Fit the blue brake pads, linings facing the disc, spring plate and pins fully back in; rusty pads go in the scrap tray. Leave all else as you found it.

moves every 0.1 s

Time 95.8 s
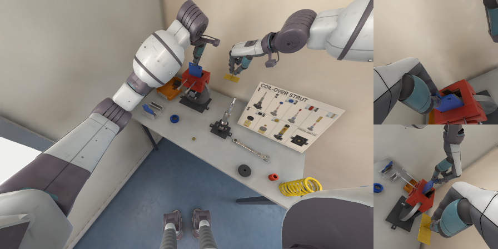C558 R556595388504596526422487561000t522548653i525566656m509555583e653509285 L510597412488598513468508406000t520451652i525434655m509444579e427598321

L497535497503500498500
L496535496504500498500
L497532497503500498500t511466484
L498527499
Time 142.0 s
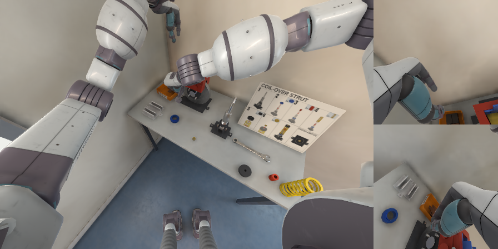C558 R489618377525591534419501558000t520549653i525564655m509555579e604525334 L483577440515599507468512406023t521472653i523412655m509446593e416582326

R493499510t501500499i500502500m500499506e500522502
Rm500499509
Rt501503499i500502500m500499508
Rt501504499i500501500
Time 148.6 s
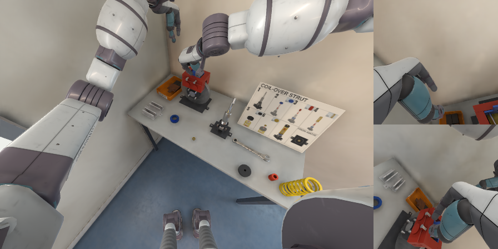C558 R508596387524591535419499558006t521537653i526575655m509553590e621513322 L483577440515599507468512406023t521472653i523412655m509446593e416582326

R505492495t500491500i496510500
Rt500495500
Rt500499500
R500499501t501502500
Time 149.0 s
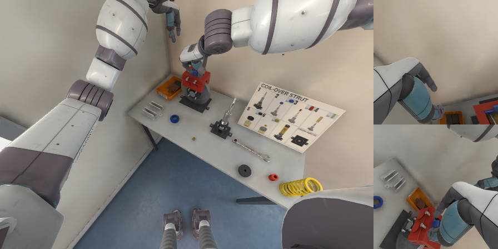C558 R509595385524591534419500558017t521531653i523583655m508555592e623512320 L483577440515599507468512406023t521472653i523412655m509446593e416582326

R500499501t500502500
hold
hold
hold
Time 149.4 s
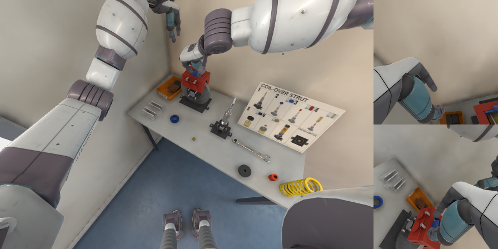C558 R509595386525591534419500558015t521533653i523583655m508555592e622512320 L483577440515599507468512406023t521472653i523412655m509446593e416582326

hold
hold
hold
hold
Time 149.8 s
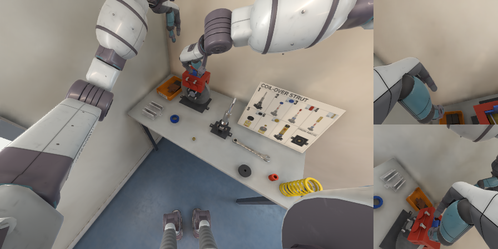C558 R509595386525591534419500558015t521533653i523583655m508555592e622511320 L483577440515599507468512406023t521472653i523412655m508446593e416582326

done
